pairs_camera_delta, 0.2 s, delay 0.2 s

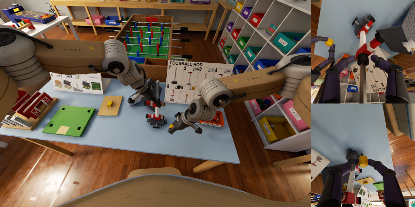R 86 119 577, -29 41 86, -58 65 -50, 17, tips 0 -17 145, 0 16 146. L -1 -13 572, 36 37 85, -56 -64 52, 38, tips 0 27 146, 0 -27 146. Base. Head -3 52. Camera 679, 0 -61 -79

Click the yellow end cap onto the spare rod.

R: position x=-17 y=-80 z=-66 rotation rx=-0.4 ry=+3.4 rz=+3.6 grip=-15 thumb thumb_x=+0 thumb_y=+21 thumb_z=-10 index index_x=+0 index_y=-31 index_z=-16 | L: position x=-66 y=+13 z=-35 grip=+7 thumb thumb_x=+0 thumb_y=+4 thumb_z=+0 index index_x=+0 index_y=-4 index_z=+0 | base forward=+0 left=+0 turn_left=+0.0
